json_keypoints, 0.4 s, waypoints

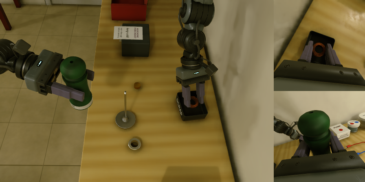R 424 24 1116, 69 70 -17, 71 -70 0, 54. L 498 355 904, 52 -11 -85, -21 -98 0, 38. Base. Camera 786 -60 1589, -49 32 -81, 50 86 4
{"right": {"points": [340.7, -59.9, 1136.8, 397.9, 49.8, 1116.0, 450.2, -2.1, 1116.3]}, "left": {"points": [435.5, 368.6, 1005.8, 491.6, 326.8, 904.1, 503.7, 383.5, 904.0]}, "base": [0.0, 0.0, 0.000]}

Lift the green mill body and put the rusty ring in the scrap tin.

{"right": {"points": [340.8, -60.1, 1137.2, 401.4, 46.3, 1116.4, 446.8, 1.2, 1116.6]}, "left": {"points": [435.3, 367.2, 983.4, 490.3, 318.5, 881.8, 504.9, 390.1, 881.6]}, "base": [-0.1, 0.1, 0.000]}
